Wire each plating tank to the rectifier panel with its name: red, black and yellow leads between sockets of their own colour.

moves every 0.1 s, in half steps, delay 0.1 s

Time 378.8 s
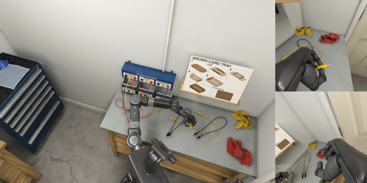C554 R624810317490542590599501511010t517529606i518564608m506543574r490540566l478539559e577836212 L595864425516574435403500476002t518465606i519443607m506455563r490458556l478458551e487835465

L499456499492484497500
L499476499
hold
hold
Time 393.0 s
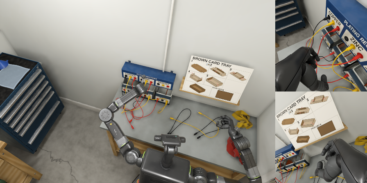C554 R627810411428542556561501579010t517529606i518564608m506543574r490540566l478539559e669836304 L502838486552583522581461455031t516485610i516422610m506456574r490460566l478461560e437811420

L532524466507560505500
L532524466505560503500
L532524466505560503500
L532524466505560503500
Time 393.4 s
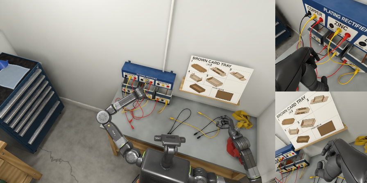C554 R627810411428542556561501579010t517529606i518564608m506543574r490540566l478539559e669836304 L508842480554584505559466427034t515487609i515420611m506456574r490460566l478461560e432816418

L532524466507560502500e485516492
L532522466508558500500
L532522466507558499500
L532524466507558499500
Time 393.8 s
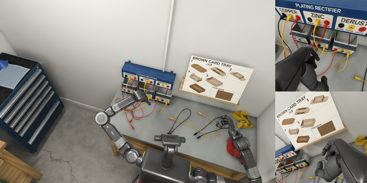C554 R627810411428542556561501579010t517529606i518564608m506543574r490540566l478539559e669836304 L514847472551585487526470408034t515487609i515420611m506456574r490460566l478461560e429819417

L534524466507560499500
L533524468507560499500
L533524468506560497500
L533524468506560497500e508514509
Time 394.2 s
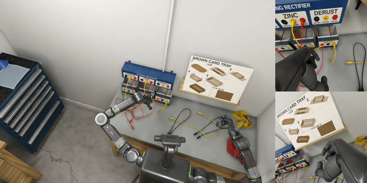C554 R627810411428542556561501579010t517529606i518564608m506543574r490540566l478539559e669836304 L521852465543586472488475404034t515487609i515420611m506456574r490460566l478461560e429823418

L534524466507560496500e509508513
L534522466506558495500e513514515
L534524466506558495500e517518519
L534524466505560493500
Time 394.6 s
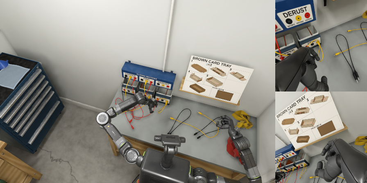C554 R627810411428542556561501579010t517529606i518564608m506543574r490540566l478539559e669836304 L527857458531586460451479416034t515487609i515420611m506456574r490460566l478461560e431826420

L534524466505560493500
L534524466505560493500
L534522466505560493500
L535524464502560493500
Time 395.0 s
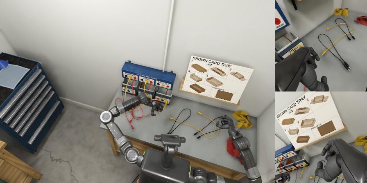C554 R627810411428542556561501579010t517529606i518564608m506543574r490540566l478539559e669836304 L533862452517587453421484441034t515487609i515420611m506456574r490460566l478461560e436830425

L535524464502560493500e551518532
L535524464502560493500e551514530
L534524466502558493500
L535526464499558493500
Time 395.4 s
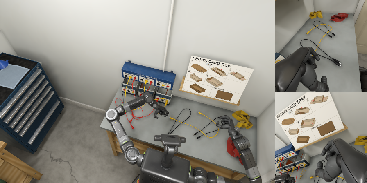C554 R627810411428542556561501579010t517529606i518564608m506543574r490540566l478539559e669836304 L540867445501587451403489477034t515487609i515420611m506456574r490460566l478461560e446834432

L535524464499558493500
L535526464498560491500
L535530464498560491500
L533532465496558493500e580522520
